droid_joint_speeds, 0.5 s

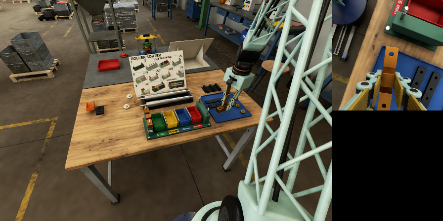R joints 32 35 116 0 29 46, 611 -357 113, 1 -1 -100, 97 22 1, 27. Torso joints 166. Base. Head -15 45. Camera 58 189 738, 68 -18 -71, -26 -97 0

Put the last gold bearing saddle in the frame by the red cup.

[-0.17, -0.20, -0.01, 0.00, 0.21, -0.86, 0.90, 0.000, 0.000, 0.000, 0.000, 0.00, 0.00]
